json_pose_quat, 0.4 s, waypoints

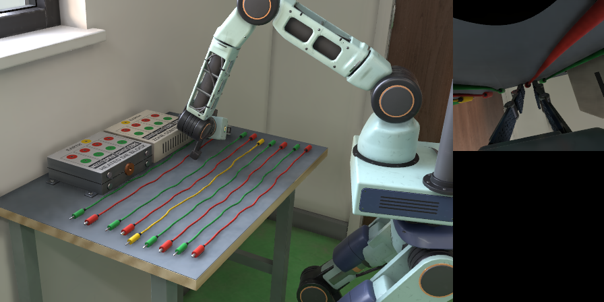R 470 -297 19, -9 -92 -39, 100 -9 -1, 23. Base. Camera 200 1249 640, 15 -90 -40, -98 -18 3
{"arm": {"position": [0.470, -0.297, 0.019], "rotation": [0.370, 0.615, 0.563, -0.410], "gripper": 0.023}, "base": [0.000, 0.000, 0.000]}

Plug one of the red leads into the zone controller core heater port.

{"arm": {"position": [0.469, -0.297, 0.018], "gripper": 0.000}}
